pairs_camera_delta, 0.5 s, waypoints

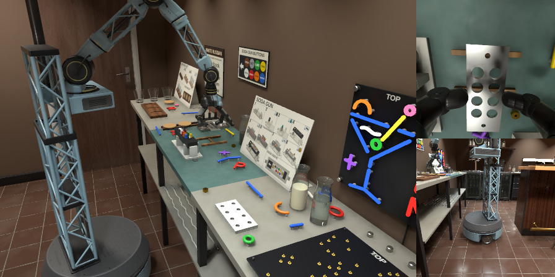R 18 -74 1666, 1 93 38, 94 -14 32, 45, tips 0 -36 158, 30 115 165, 0 32 160, -30 112 168. Base. Camera 1554, 0 -93 -37

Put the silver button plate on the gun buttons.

position x=-67 y=-16 z=-38 rotation rx=-0.4 ry=-1.6 rz=-0.5 grip=-15 thumb thumb_x=+0 thumb_y=+7 thumb_z=-2 index index_x=+0 index_y=-2 index_z=+2 middle middle_x=+0 middle_y=-12 middle_z=-4 ring ring_x=+0 ring_y=+0 ring_z=+0 | base forward=+0 left=+0 turn_left=+0.0
